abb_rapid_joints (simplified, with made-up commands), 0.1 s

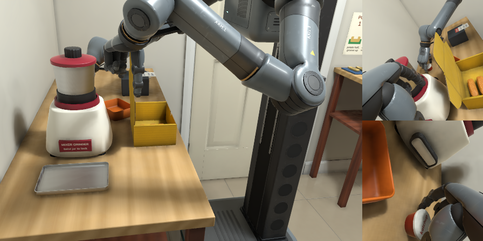R joints 38 38 -58 84 43 -37 -22, 652 -108 24, 37 -19 -91, 39 92 -3, 44, tips 17 5 124, 27 88 125, 6 44 75, -13 40 67. L joints 7 40 10 120 82 -92 -36, 486 265 229, 2 -15 -99, -43 89 -15, 56, tips 17 3 124, 28 -96 125, 6 -44 75, -13 -40 67. Torso joints 701. Base. Camera 518 987 462, -21 -88 -42, -98 20 5
T_ROB_R: MoveAbsJ [38.1,38.2,-58.1,83.8,43.1,-36.8,-22.4], v10, fine, tool0;
T_ROB_R: g_MoveTo 44.4;
T_ROB_R: Set_thumb [16.7,4.8,123.7];
T_ROB_R: Set_index [27.3,87.5,125.3];
T_ROB_R: Set_middle [5.6,43.9,74.9];
T_ROB_R: Set_ring [-13.1,40.3,66.6];
T_ROB_L: MoveAbsJ [7.0,40.4,10.4,119.9,82.3,-91.9,-35.8], v10, fine, tool0;
T_ROB_L: g_MoveTo 56.2;
T_ROB_L: Set_thumb [16.6,3.0,123.6];
T_ROB_L: Set_index [28.0,-95.9,125.4];
T_ROB_L: Set_middle [5.6,-43.6,74.8];
T_ROB_L: Set_ring [-13.1,-40.3,66.9];
Set_torso [700.6];
Set_base [0.0,0.0,0.0];

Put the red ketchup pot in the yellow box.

T_ROB_R: g_MoveTo 37.4;
T_ROB_R: Set_thumb [16.7,11.8,123.7];
T_ROB_R: Set_index [26.8,80.5,125.3];
T_ROB_R: Set_middle [5.6,43.9,75.0];
T_ROB_R: Set_ring [-13.1,40.2,66.7];
T_ROB_L: g_MoveTo 56.3;
T_ROB_L: Set_thumb [16.8,3.2,123.6];
T_ROB_L: Set_middle [5.6,-43.6,74.4];
T_ROB_L: Set_ring [-13.2,-40.4,67.1];
